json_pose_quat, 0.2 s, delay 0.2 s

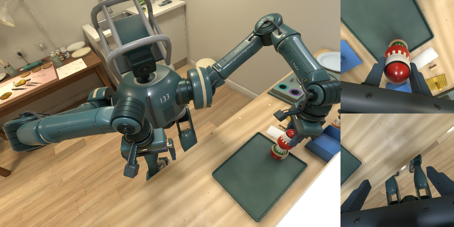R 352 1 1048, 0 0 -100, 0 -100 0, 110. L 310 482 942, 0 -1 -100, -95 33 0, 45. Base. Camera 573 100 1485, -67 -5 -74, 12 98 -17
{"right": {"position": [0.352, 0.001, 1.048], "rotation": [0.001, -1.000, 0.000, 0.000], "gripper": 0.110}, "left": {"position": [0.310, 0.482, 0.942], "rotation": [0.004, 0.581, -0.814, 0.004], "gripper": 0.045}, "base": [0.000, 0.000, 0.000]}

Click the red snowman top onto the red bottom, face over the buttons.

{"right": {"position": [0.353, 0.001, 1.048]}, "left": {"position": [0.308, 0.484, 0.935], "rotation": [0.004, 0.578, -0.816, 0.004], "gripper": 0.040}}
